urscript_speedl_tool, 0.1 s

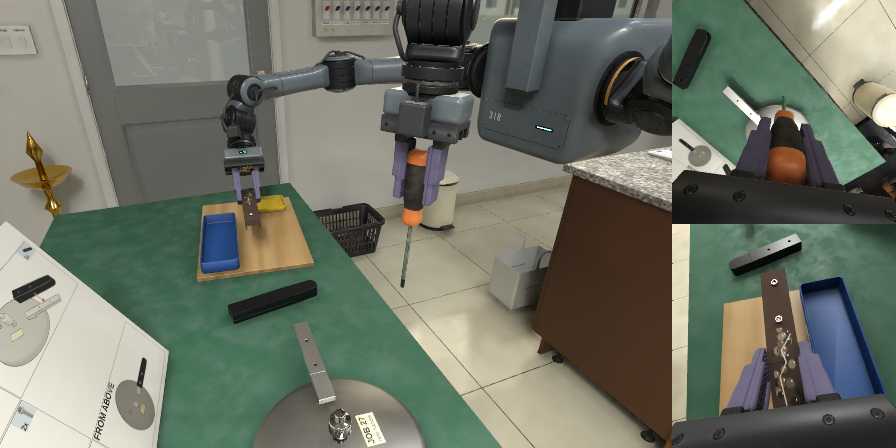R -210 388 904, 18 71 -68, -97 0 -25, 33. L 103 203 494, -5 100 -2, 83 3 -55, 30. Base. Camera 499, 0 45 89, 100 0 0

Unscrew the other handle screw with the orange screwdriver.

speedl(in_tool([-0.030, -0.022, -0.028, -0.08, 0.05, 0.08]), a=5) # right
rq_move(255) # right
speedl(in_tool([0.000, 0.000, 0.000, 0.00, 0.00, 0.00]), a=5) # left
rq_move(255) # left
set_base([-0.005, -0.053, 0.13])
